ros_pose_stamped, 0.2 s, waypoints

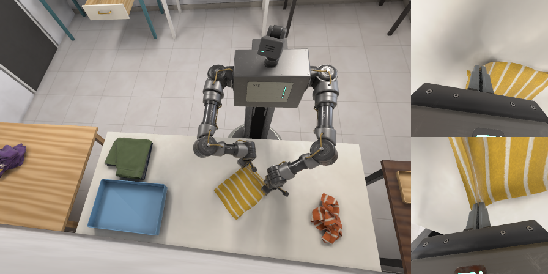R 395 -86 870, 1 1 -100, 68 -73 0, 3. L 538 48 870, -1 -1 -100, 69 -73 0, 3. Base. Camera 859 -123 2270, -41 -16 -90, -11 99 -12
right_pose: {position: {x: 0.3947, y: -0.0860, z: 0.8698}, orientation: {x: -0.930, y: -0.367, z: -0.009, w: 0.003}}
right_gripper: {position: 0.0025}
left_pose: {position: {x: 0.5382, y: 0.0483, z: 0.8700}, orientation: {x: 0.929, y: 0.370, z: -0.007, w: 0.004}}
left_gripper: {position: 0.0030}
base: {forward: 0.0000, left: 0.0000, turn_left: 0.000}

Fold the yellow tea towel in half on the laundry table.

right_pose: {position: {x: 0.4017, y: -0.0941, z: 0.8867}, orientation: {x: -0.927, y: -0.375, z: -0.015, w: 0.006}}
right_gripper: {position: 0.0032}
left_pose: {position: {x: 0.5426, y: 0.0434, z: 0.8869}, orientation: {x: 0.925, y: 0.378, z: -0.017, w: 0.005}}
left_gripper: {position: 0.0034}
base: {forward: 0.0002, left: 0.0000, turn_left: 0.000}
